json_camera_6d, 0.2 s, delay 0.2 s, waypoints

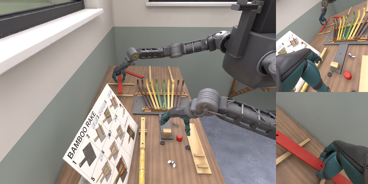R -138 -86 1245, 0 85 53, -99 6 -10, 27, tips 15 24 125, 23 66 125, 6 66 125, -10 42 56. L 171 156 741, 0 84 54, 74 36 -56, 96, tips 15 12 123, 21 -106 124, 4 -106 125, -13 -107 122. Base. Camera 650, 0 -84 -54
{"right": {"position": [-0.138, -0.086, 1.245], "rotation": [0.118, 0.530, -0.840, -0.993, 0.062, -0.100], "gripper": 0.027, "thumb": [0.015, 0.024, 0.125], "index": [0.023, 0.066, 0.125], "middle": [0.006, 0.066, 0.125], "ring": [-0.010, 0.042, 0.056]}, "left": {"position": [0.171, 0.156, 0.741], "rotation": [0.668, -0.398, 0.628, 0.744, 0.358, -0.564], "gripper": 0.096, "thumb": [0.015, 0.012, 0.123], "index": [0.021, -0.106, 0.124], "middle": [0.004, -0.106, 0.125], "ring": [-0.013, -0.107, 0.122]}, "base": [0.000, 0.000, 0.000]}

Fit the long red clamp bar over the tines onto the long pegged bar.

{"right": {"position": [-0.008, -0.094, 1.181], "rotation": [0.666, 0.394, -0.633, -0.746, 0.361, -0.560], "gripper": 0.013, "thumb": [0.017, 0.043, 0.120], "index": [0.022, 0.058, 0.123], "middle": [0.006, 0.057, 0.123], "ring": [-0.010, 0.042, 0.056]}, "left": {"position": [0.171, 0.156, 0.741], "rotation": [0.666, -0.399, 0.630, 0.746, 0.356, -0.563], "gripper": 0.096, "thumb": [0.015, 0.012, 0.123], "index": [0.021, -0.106, 0.124], "middle": [0.004, -0.106, 0.125], "ring": [-0.013, -0.107, 0.122]}, "base": [0.000, 0.000, 0.000]}
